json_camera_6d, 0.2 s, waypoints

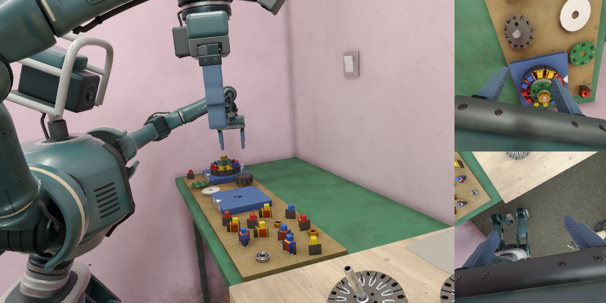R -14 -53 470, 10 97 23, 3 23 -97, 110. L 22 -21 1393, 10 97 23, -98 6 17, 72. Base. Camera 465, -10 -97 -23
{"right": {"position": [-0.014, -0.053, 0.470], "rotation": [0.995, -0.102, 0.010, 0.033, 0.227, -0.973], "gripper": 0.110}, "left": {"position": [0.022, -0.021, 1.393], "rotation": [-0.150, 0.248, -0.957, -0.984, 0.060, 0.170], "gripper": 0.072}, "base": [0.000, 0.000, 0.000]}

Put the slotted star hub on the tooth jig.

{"right": {"position": [-0.014, -0.053, 0.470], "rotation": [0.995, -0.102, 0.010, 0.033, 0.227, -0.973], "gripper": 0.110}, "left": {"position": [0.043, 0.003, 1.361], "rotation": [-0.046, 0.240, -0.970, -0.994, 0.085, 0.068], "gripper": 0.033}, "base": [0.000, 0.000, 0.000]}
